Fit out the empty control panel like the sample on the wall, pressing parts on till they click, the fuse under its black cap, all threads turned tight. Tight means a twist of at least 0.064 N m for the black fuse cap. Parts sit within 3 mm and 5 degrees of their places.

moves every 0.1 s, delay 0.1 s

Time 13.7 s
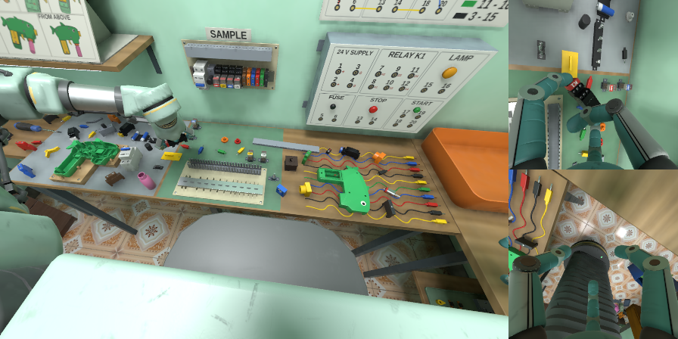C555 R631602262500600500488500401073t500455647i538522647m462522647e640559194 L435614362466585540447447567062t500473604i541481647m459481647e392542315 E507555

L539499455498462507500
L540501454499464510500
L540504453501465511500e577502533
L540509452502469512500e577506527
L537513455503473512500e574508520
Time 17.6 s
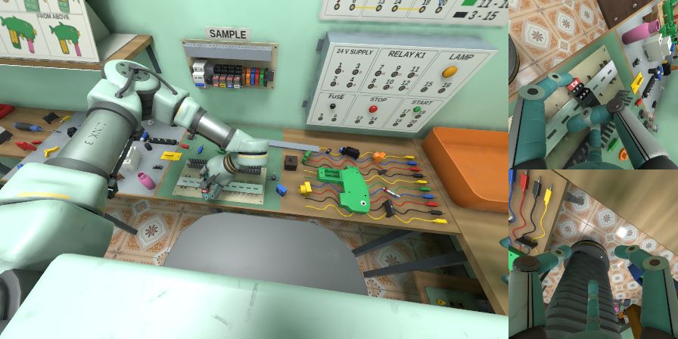C555 R631601262500600500488500401073t500455647i538522647m462522647e639558194 L460632330431572508428431508062t500473604i541481647m459481647e439555335 E507555

hold
L498499499
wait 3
Lt500500502i509495500m490495500
Li518489499m482489499
Li521488498m479488498
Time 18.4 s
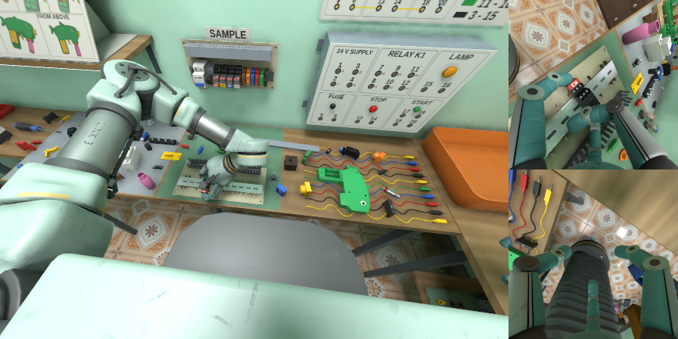C555 R631601262500600500488500401073t500455647i538522647m462522647e639558194 L460631329431572508428431508072t500473605i547478648m452478648e439555335 E507555

Li514491498m486491498
Li499498500m498496499
Li492502501m503498499
Lt500500499i491504501m508499499
Lm510500499
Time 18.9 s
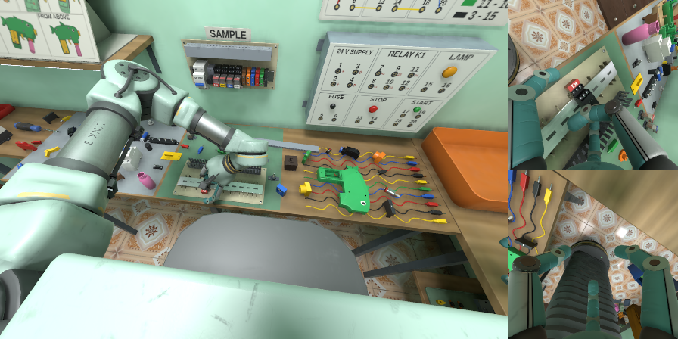C555 R631601262500600500488500401073t500455647i538522647m462522647e639558194 L460632330431572508428431508081t500473605i553472647m448472647e439555335 E507555

Lm510502500
Lm504503501
Lt500500501i499499500m497501501
Lt500499500m494499500
Lt500500498i499498500m495498500
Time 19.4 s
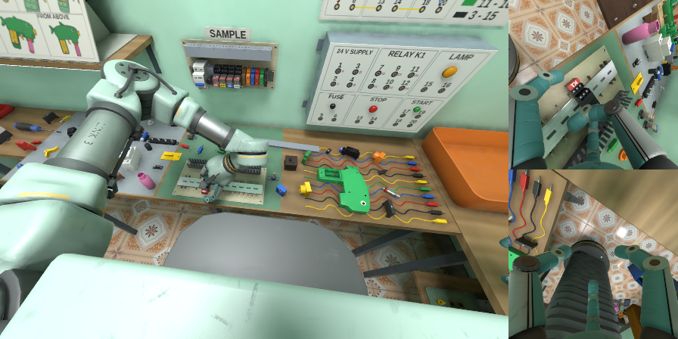C555 R631601262500600500488500401073t500455647i538522647m462522647e639558194 L460632329431572508428431508076t500473605i551473647m453473647e439555335 E507555

L499497499t500500497m497498500
L499487499501500500500
L499475499500500497500
L498473500498500483500i500500499
L496479501496500466500
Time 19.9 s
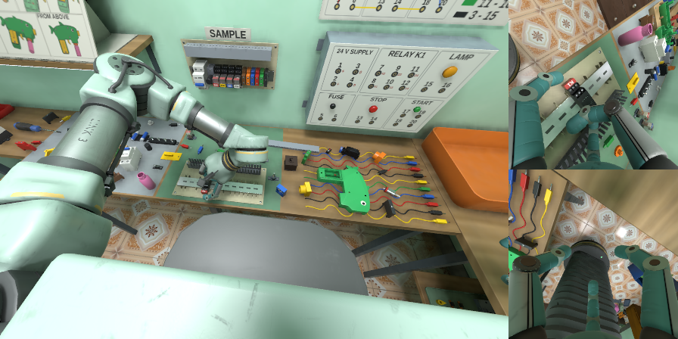C555 R631601262500600500488500401073t500455647i538522647m462522647e639558194 L460626329433574508427432508078t500473602i550471647m450472647e438553335 E507555

L494490502494500452500
L493498503494501448500t500500501
L494505503496500458500
L496508502498500472500t500500501
L500507501499500486500t500500502
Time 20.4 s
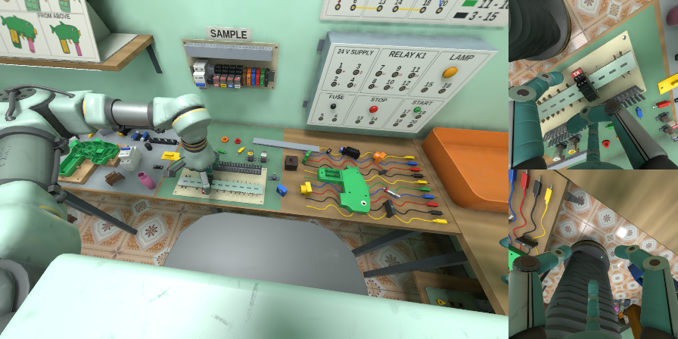C555 R631601262500600500488500401073t500455647i538522647m462522647e640558194 L460625331495600502401495512079t500473603i550471646m450472647e395562318 E507555

Lt500500502
Lt500500502
hold
hold
Lt500500498i491505500m509505499
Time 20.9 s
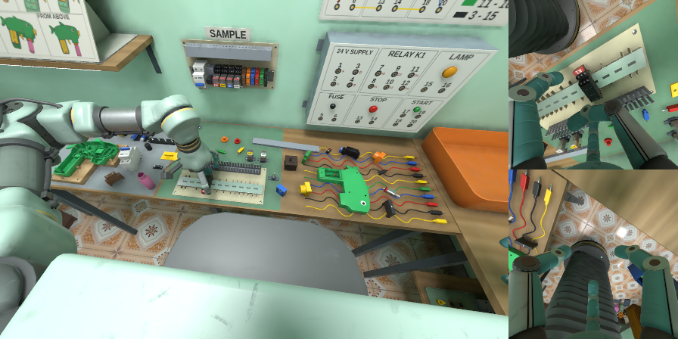C555 R631601262500600500488500401073t500455647i538522647m462522647e640558194 L460626331500600501401500512078t500473606i550471646m450472647e392564315 E507555

Li484509501m517510500
Li488507503m513507502
Li489506503m511506503
Li488507501m511506501
Lt500500501i486508500m513508500
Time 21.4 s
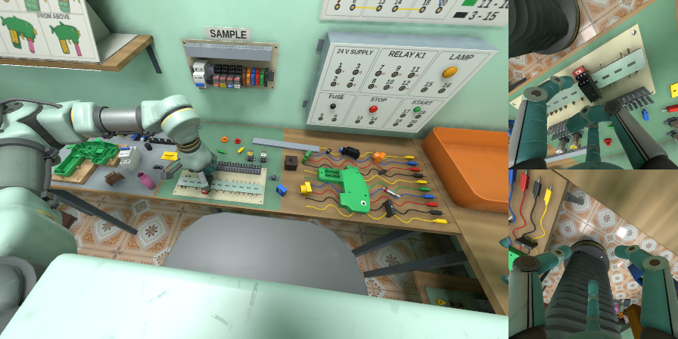C555 R631601262500600500488500401073t500455647i538522647m462522647e640558194 L460626331500600501401500512053t500473604i533481649m467481649e392564315 E507555

Li486508499m514508499
Lt500500502i486508498m514508498
Li489506498m511506498
hold
Li496502499
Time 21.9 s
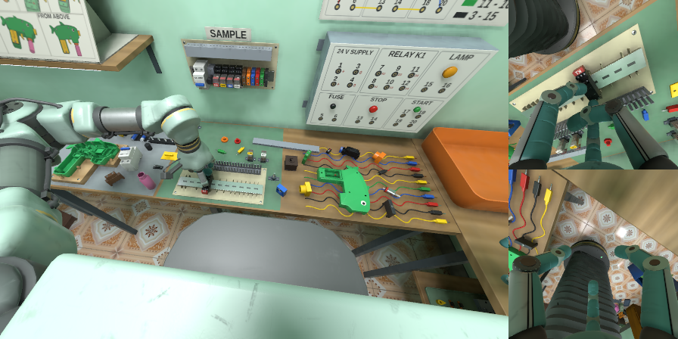C555 R631601262500600500488500401073t500455647i538522647m462522647e640558194 L460626331500600501401500512027t500473606i516491647m484491647e392564315 E507555

hold
hold
L499501499
L499503499
L499505499
L499506499
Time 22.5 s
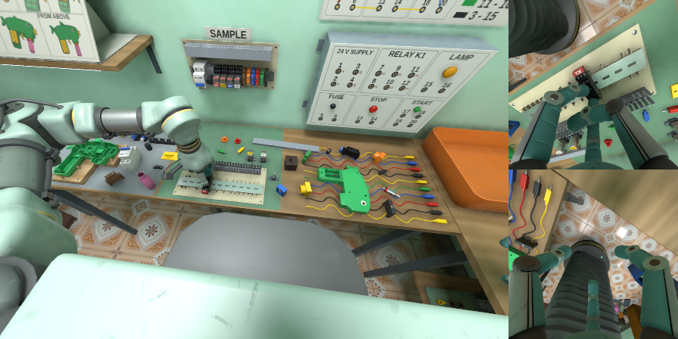C555 R631601262500600500488500401073t500455647i538522647m462522647e640558194 L460627331500600501401500512023t500473606i513492647m486492647e392564315 E507555

L499507498
L499509498m501500500
L498511498i502498502m500499501
L498513499499500500500i503496503m500497502
L499500500500500500500i504494504m499496503
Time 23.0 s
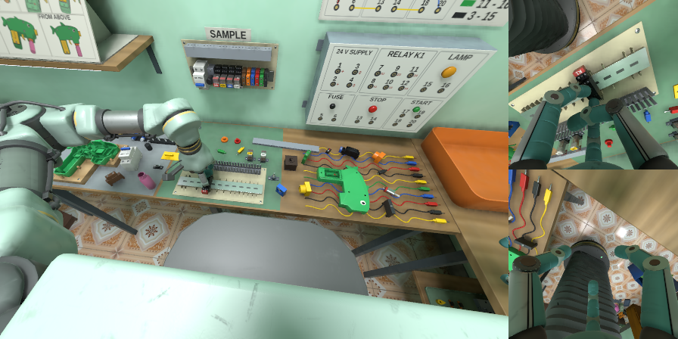C554 R631601263500600500488500401073t500455647i538522647m462522647e639558195 L461628332501600502401501512020t500473606i512494645m487494645e391565316 E507555

L498499499i504493505m499494504
L498500499
Li501498500m498500500
Li502499499m496501498
Lm495502497
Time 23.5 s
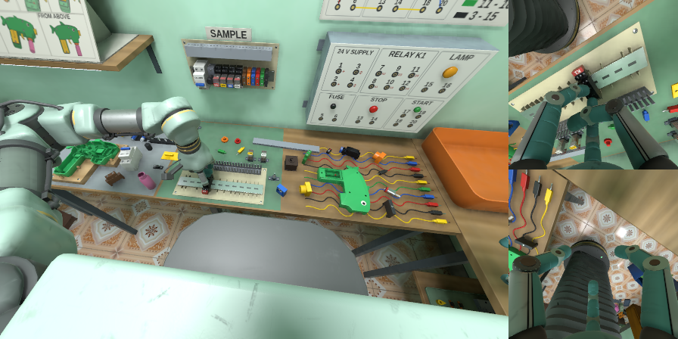C555 R631601262500600500488500401073t500455647i538522647m462522647e640558194 L461628331501600502401500512022t500473606i513493646m487492647e392565315 E507555

Li504498499m494500498
L498500498499500500500i510494500m490493500
Li515491503m485488503
Li518489505m483488504
Li520488505m481486504
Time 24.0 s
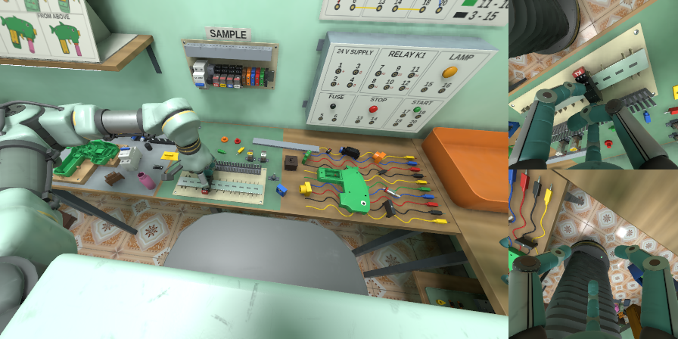C555 R631601262500600500488500401073t500455647i538522647m462522647e640558194 L460628331501600501401500512043t500473606i525485647m472484647e391565315 E507555

Li518489502m482489501
Li514492499m485491499
Li513493497m487494497
Li510495497m493497498
hold
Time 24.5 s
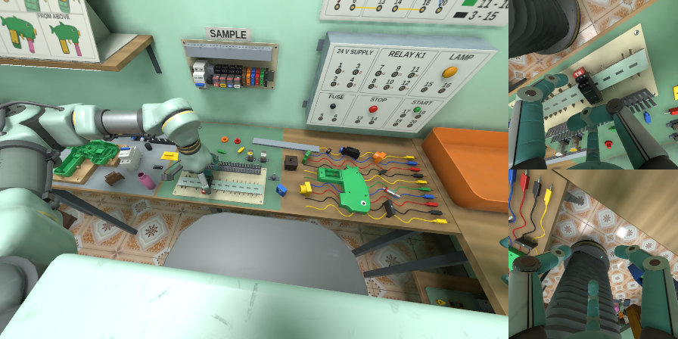C555 R631601262500600500488500401073t500455647i538522647m462522647e640558194 L460628331500600501401500512076t500473606i547473648m451471647e391565315 E507555

hold
L499497500
L498488500
L495478503500500501500t500500498
L481473514501501505500
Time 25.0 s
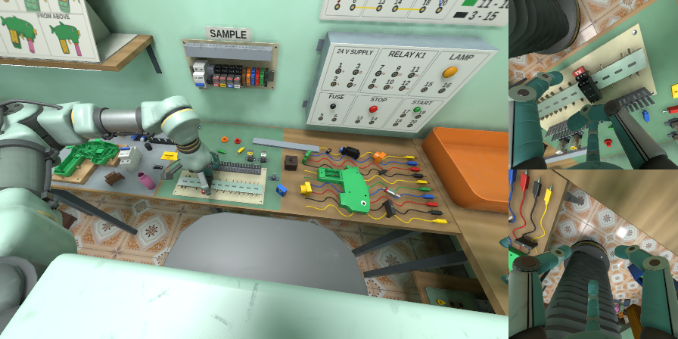C555 R631601262500600500488500401073t500455647i538522647m462522647e640558194 L460625331500600501401500512079t500473605i550471647m450471647e391563315 E507555

L465475527502503509500t500500498
L451481537503504514500
L445486542504505517500
L443490544505505519500t500500501
L443493544506506521500
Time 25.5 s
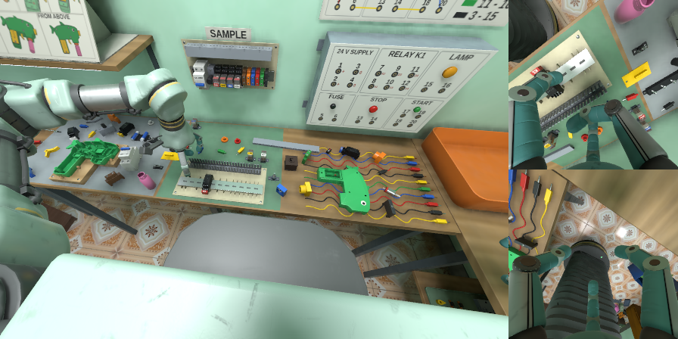C555 R631601262500600500488500401073t500455647i538522647m462522647e640558194 L442617345483598505403482517079t500473603i550471647m450471647e388554313 E507555

L443494544506506523500t500500502
L444495544507506524500
L444495544507506525500
L444497543507506525500t500500498
L444499543507506525500
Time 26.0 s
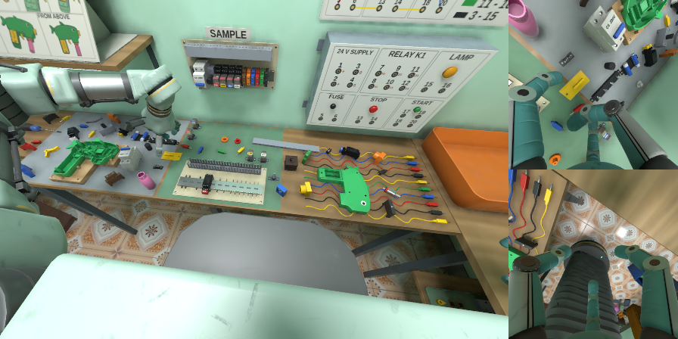C555 R631601262500600500488500401073t500455647i538522647m462522647e640558194 L413615367448584517419446522079t500473605i550471647m450471647e391545315 E507555

L444502543507506524500e513500510
L443508544507505522500e511508509
L442513543507505520500
L443517540506503516500
L445518534505502511500t500500501
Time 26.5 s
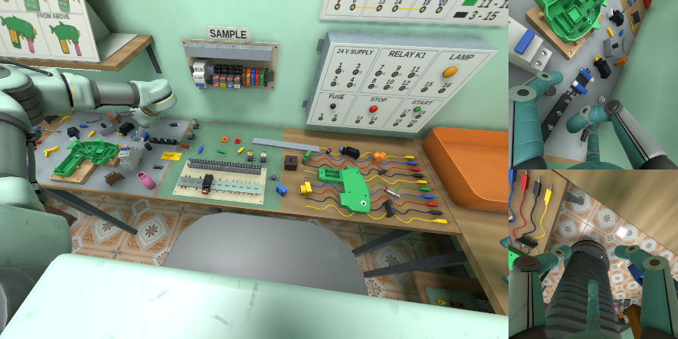C555 R631601262500600500488500401073t500455647i538522647m462522647e640558194 L389617385427563527440422521079t500473603i550471647m450471647e394547318 E507555

L450516525502501504500
L456514516500500500500t500500502
L468512508499500498500t500500502
L479510504499500498500
L489505502t500500498
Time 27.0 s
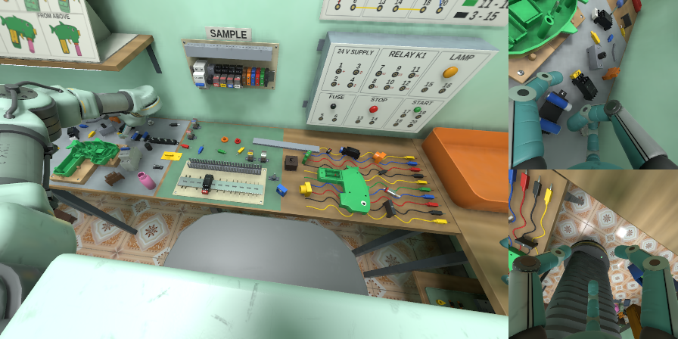C555 R631601262500600500488500401073t500455647i538522647m462522647e640558194 L369624394424559528444420520079t500473606i550471647m450471647e394558318 E507555

hold
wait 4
L500499499t500500501
hold
L501499499t500500502
hold
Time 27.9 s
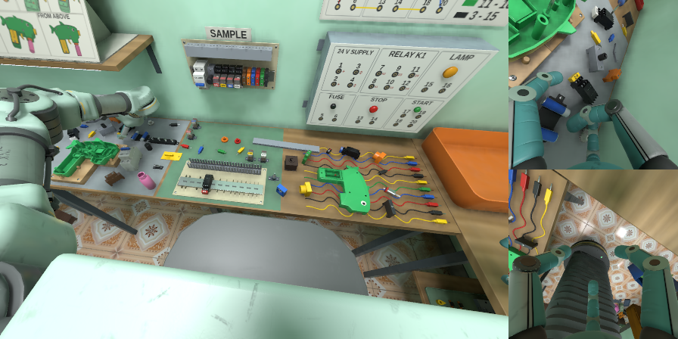C555 R631601262500600500488500401073t500455647i538522647m462522647e640558194 L368625395425560528444420521079t500473605i550471647m450471647e394559318 E507555

hold
Lt500500498
hold
L498500499
L491505503
L483512506500499499500
L480515508
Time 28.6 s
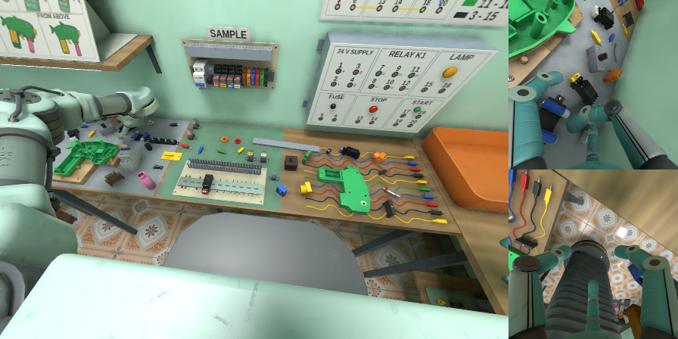C555 R631601262500600500488500401073t500455647i538522647m462522647e640558194 L366627396425560527443420520079t500473603i550471647m450471647e395561318 E507555

L482514506t500500501
L488508503
Lt500500502
Lt500500502
hold
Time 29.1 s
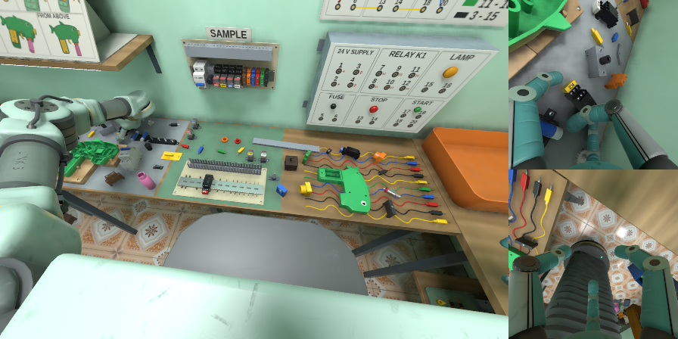C555 R631601262500600500488500401073t500455647i538522647m462522647e640558194 L361631398425561527443420520079t500473606i550471647m450471647e397565319 E507555

Lt500500498
Li492505500m509506500
Li482510500m517510500
hold
Li488507500m511507500
Li481508498m518508498
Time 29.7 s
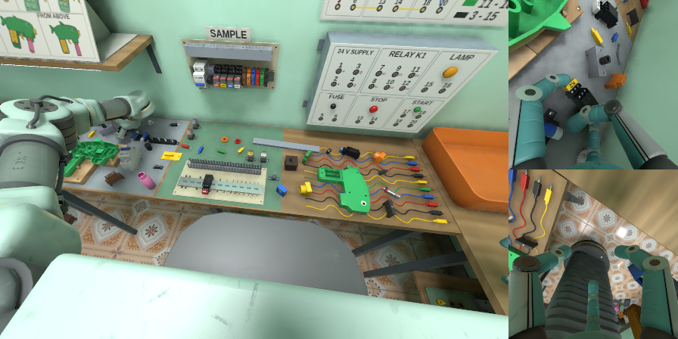C555 R631601262500600500488500401073t500455647i538522647m462522647e640558194 L361631398425561527443420520065t500473603i542479647m458479647e396565319 E507555

Lt500500501i481506498m519507498
Lm519505498
Lt500500502i482502498m519502498
hold
Li482503497
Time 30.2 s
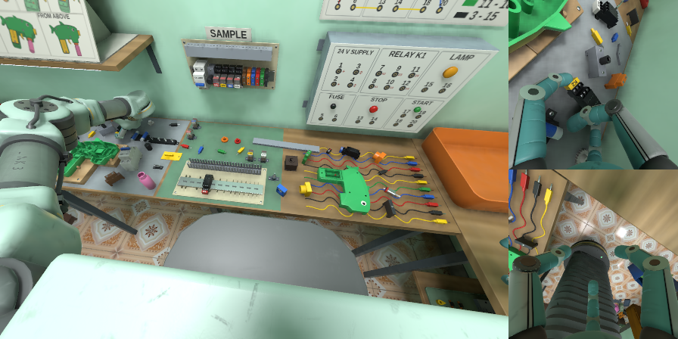C555 R631601262500600500488500401073t500455647i538522647m462522647e640558194 L361631398425561527443420520063t500473605i541481648m459481648e396565319 E507555

hold
hold
L501491499
L504483497
L516474493501501502500
L530471487501501504500
